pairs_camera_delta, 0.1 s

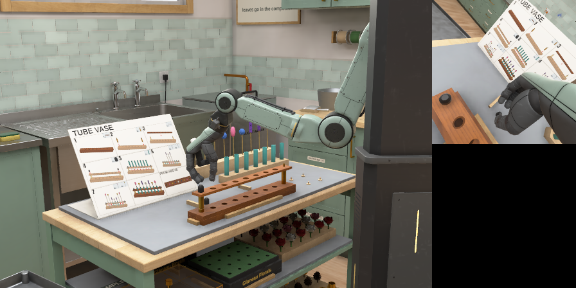R -35 106 1707, 18 98 12, -87 10 48, 27, tips 19 33 148, 31 79 150, 8 79 150, -13 48 80. Base. Camera 592, -1 -98 -22

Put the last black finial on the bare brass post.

position x=+2 y=+30 z=+33 rotation rx=+0.0 ry=+2.8 rz=-0.9 grip=-1 thumb thumb_x=+0 thumb_y=+0 thumb_z=+0 index index_x=+0 index_y=+0 index_z=+0 middle middle_x=+0 middle_y=+0 middle_z=+0 ring ring_x=+0 ring_y=+0 ring_z=+0
